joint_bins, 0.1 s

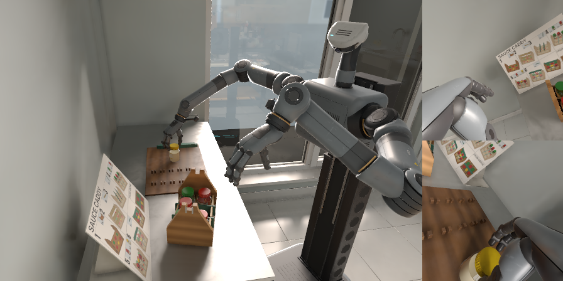R joints 59 92 -91 77 140 -28 -47, 538 -571 100, 0 0 -100, 96 27 0, 57, tips 17 10 124, 27 83 125, 6 83 125, -13 40 66. L joints 52 60 -26 123 58 -99 55, 569 188 398, 0 0 -100, -100 0 0, 96, tips 17 13 122, 29 -106 123, 6 -107 125, -18 -107 121. Torso joints 708. Camera 947 724 811, -39 -80 -45, -90 43 2

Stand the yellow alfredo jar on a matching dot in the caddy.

128 128 128 128 128 128 128 144 128 130 128 128 126 128 128 126 128 128 128 128 128 128 128 128 128 128 128 255 128 128 128 128 128 128 128 128 128 128 128 128 128
